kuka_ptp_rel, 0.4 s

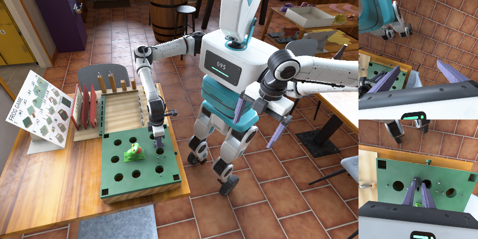R joints 89 19 -104 87 -91 76 -83, 475 -57 105, 1 0 -100, 46 89 0, 20. L joints -6 125 36 116 -47 96 -139, 319 304 418, 0 0 -100, 0 100 0, 128. Torso joints 385. Base. Camera 807 465 939, -46 -51 -73, -76 65 2

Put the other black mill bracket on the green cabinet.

R: PTP_REL {A1 4.01, A2 4.06, A3 0.86, A4 5.80, A5 2.53, A6 2.23, A7 1.04}
L: PTP_REL {A1 -0.17, A2 -0.18, A3 -0.20, A4 0.52, A5 -0.32, A6 -0.48, A7 0.22}
SET_torso({t1 3.7})
